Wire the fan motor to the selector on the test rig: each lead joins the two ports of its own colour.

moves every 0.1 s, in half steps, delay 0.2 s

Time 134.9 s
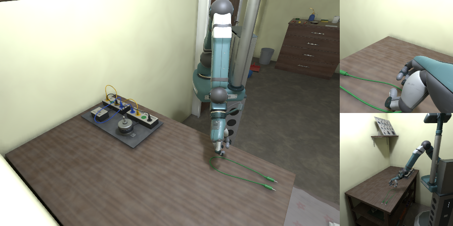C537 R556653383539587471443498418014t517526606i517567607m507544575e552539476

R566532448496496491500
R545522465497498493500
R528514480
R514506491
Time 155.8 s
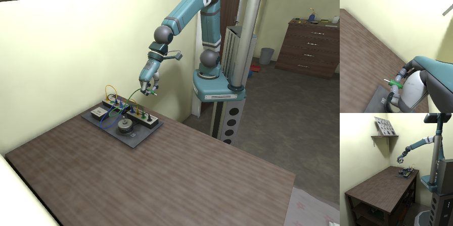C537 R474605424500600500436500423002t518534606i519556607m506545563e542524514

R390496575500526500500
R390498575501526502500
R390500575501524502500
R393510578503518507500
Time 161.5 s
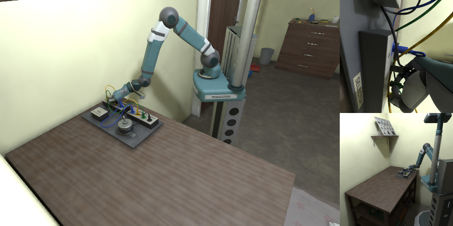C537 R405654489422554531453483413001t516535606i518556608m506545563e495548510

R503520501
hold
hold
R501508502
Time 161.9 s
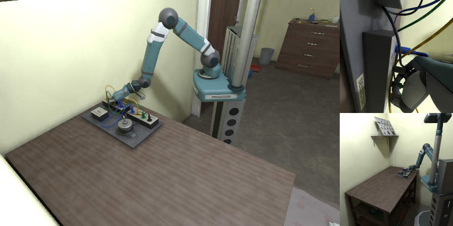C537 R405655489422553531454483413001t515535606i518556609m506545563e494549510

R500502500
R500498500
R500496500
hold
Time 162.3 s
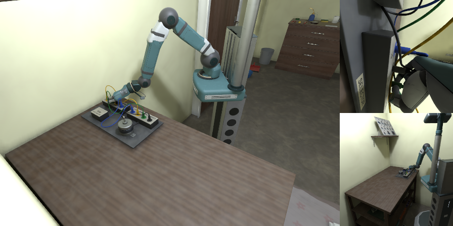C537 R405655489422554531453483413001t516535606i518556609m506545563e494549510

hold
Rt504521487i505480485m500499501
Rt502508495i502495494m500499504
Rt500491500i499512499m500499508
Rt499486500i498519499m500499509
R502498499t498483501i497520500m500499509
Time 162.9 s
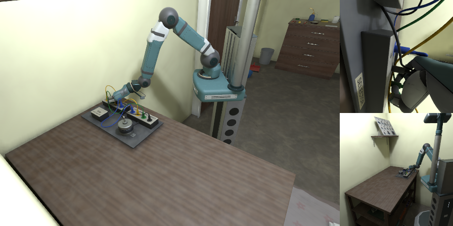C537 R405655489422554532454484413001t517535606i519557608m506544565e494548510

Rt500488502i498512500m500500507
Rt500495500i499503500
Rm500501503
hold
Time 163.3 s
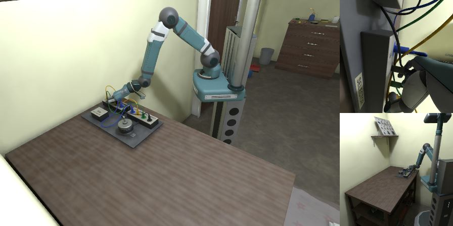C537 R406655489422554531454483413026t516519607i516577607m506543575e495548510

hold
R498496501m500500501
R498486501500500500500
R498474501m499500500
R498462501m500500499
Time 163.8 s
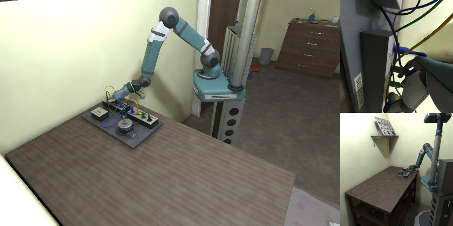C537 R406654489422553531454483413026t516518607i516575607m506544576e495548510

R498452501m500500498
R498440501
R502430499499500498500
R508420494497500495500m500500499
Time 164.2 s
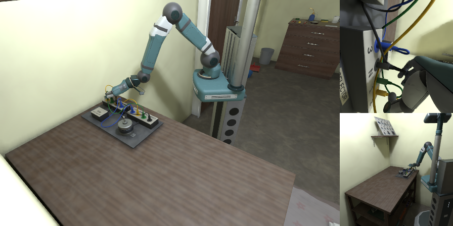C537 R405646489422553532454483413026t516518607i516575607m506544575e499544511

R528424480495498485500
R556440460490496474500
R578458445488496466500
R588470438488496461500
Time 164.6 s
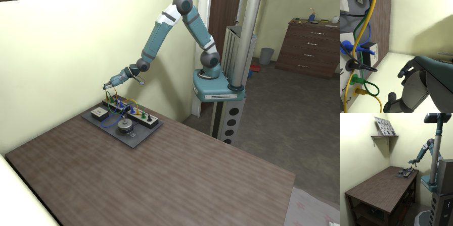C537 R409631486426560530453484413026t516518607i516575607m506544574e512534514

R589478435491498458500
R588480433493498457500
R580482437495498462500
R567486445496500469500
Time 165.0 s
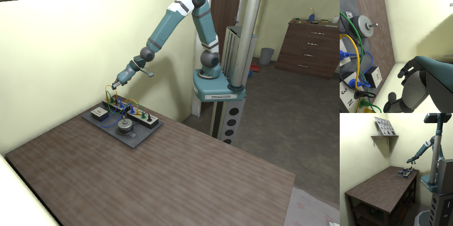C537 R425626475441577523452490413026t516518607i516575607m506544574e528527516

R549490459498500477500
R533494471499500485500
R519496484500500491500
hold
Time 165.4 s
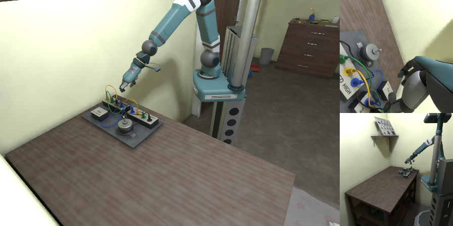C537 R441623464461590521451499413026t516518607i516575607m506544574e535525517

R503500496
hold
hold
hold
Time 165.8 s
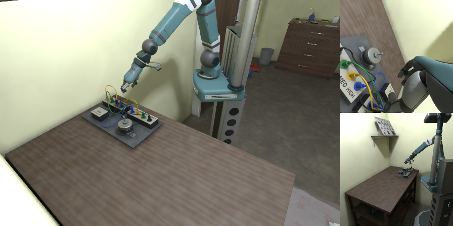C537 R442622462464591521451500413026t516518607i516575607m506544574e536524517

hold
hold
hold
hold
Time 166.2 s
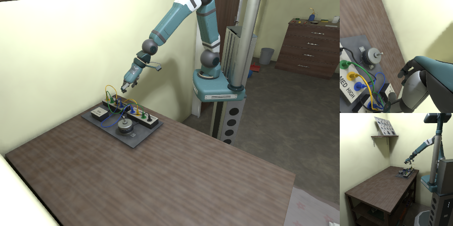C537 R443622462464591521451500413026t516518607i516575607m506544574e536524516

hold
hold
hold
hold
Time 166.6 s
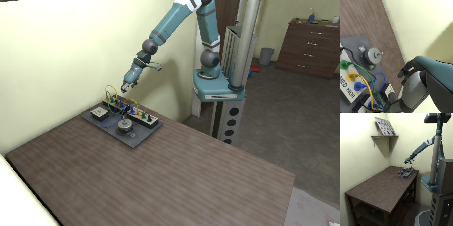C537 R443623462464591521451500413026t516518607i516575607m506544574e536524516

done
